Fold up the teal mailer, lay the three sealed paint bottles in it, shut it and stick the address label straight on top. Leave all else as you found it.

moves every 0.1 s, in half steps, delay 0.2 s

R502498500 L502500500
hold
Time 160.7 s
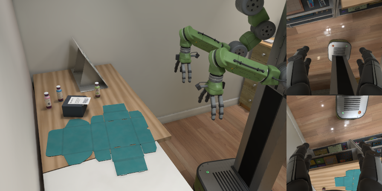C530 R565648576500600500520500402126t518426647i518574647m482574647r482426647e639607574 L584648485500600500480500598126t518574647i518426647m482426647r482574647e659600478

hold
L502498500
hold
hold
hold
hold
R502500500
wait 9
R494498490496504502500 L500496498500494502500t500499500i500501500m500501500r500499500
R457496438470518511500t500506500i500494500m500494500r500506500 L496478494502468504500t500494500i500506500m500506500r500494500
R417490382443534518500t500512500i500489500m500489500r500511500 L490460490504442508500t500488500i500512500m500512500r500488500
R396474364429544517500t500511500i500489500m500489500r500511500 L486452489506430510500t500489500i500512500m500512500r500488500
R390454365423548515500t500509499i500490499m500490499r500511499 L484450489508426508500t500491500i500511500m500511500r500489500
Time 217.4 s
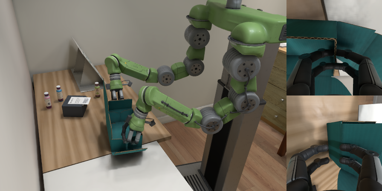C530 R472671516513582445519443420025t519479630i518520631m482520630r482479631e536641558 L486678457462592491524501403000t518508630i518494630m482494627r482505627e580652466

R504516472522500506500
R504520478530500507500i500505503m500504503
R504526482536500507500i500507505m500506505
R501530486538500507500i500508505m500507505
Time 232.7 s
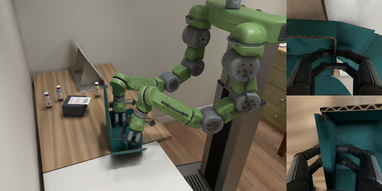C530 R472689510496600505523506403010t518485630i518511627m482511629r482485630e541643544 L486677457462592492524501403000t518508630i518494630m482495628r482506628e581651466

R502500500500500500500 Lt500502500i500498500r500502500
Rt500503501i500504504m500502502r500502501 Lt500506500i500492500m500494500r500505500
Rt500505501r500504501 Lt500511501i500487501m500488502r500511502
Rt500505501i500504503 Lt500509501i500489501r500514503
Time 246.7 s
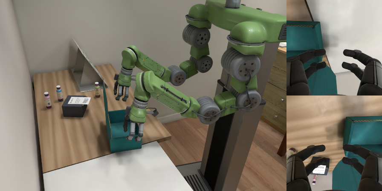C530 R472658526470595493523500403040t518472631i518528631m482528630r482472630e552638554 L492658443472595488524494403040t518528630i518472630m482472630r482528631e575637462

R497494510 L503496490500500504500
R500498502500500502500
hold
hold
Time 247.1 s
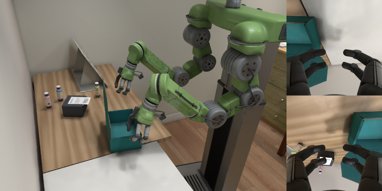C530 R472654532461592491522500403040t518472631i518528631m482528630r482472630e556641556 L494653437460591491523500403040t518528630i518472630m482472630r482528631e580640461

hold
hold
R502500502
R506498503
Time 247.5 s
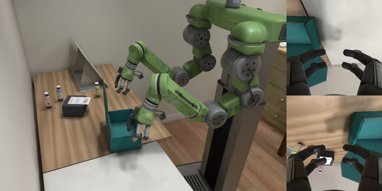C530 R472653532460591491523500403040t518472631i518528631m482528630r482472630e557641556 L495653437460591491523500403040t518528630i518472630m482472630r482528631e580640461

hold
hold
hold
hold
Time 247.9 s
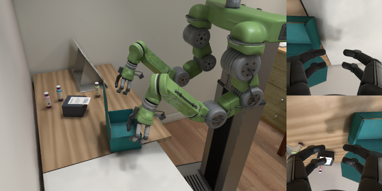C530 R472653532460591491523500403040t518472631i518528631m482528630r482472630e557641557 L494653437461591490523500403040t518528630i518472630m482472630r482528631e580640461

Lt500500501i500499501m500499501r500501501
Lt500506507i500493507m500493507r500507507
Lt500521515i500479515m500478515r500521515
Lt500532515i500469515m500468515r500531515
Lt500534509i500466509m500466509r500534509
Lt500525502i500477503m500478503
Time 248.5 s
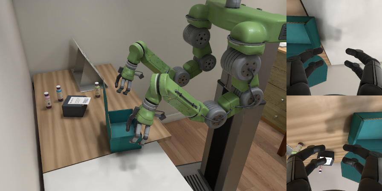C530 R473653532460591491523500403040t518472631i518528631m482528630r482472630e557641557 L494653437461591490523500403066t518541642i518459642m482459642r482541642e580640461

Lt500515499i500485499m500485499r500515499
Li500493499m500493499
hold
hold
